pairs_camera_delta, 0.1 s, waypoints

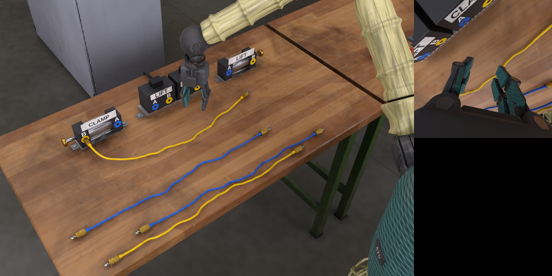R -38 -123 1484, -1 70 71, 97 18 -16, 50. Camera 1069, 1 -69 -72

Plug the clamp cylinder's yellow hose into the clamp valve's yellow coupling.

position x=+110 y=-50 z=+63 rotation rx=-0.1 ry=+13.7 rz=+13.5
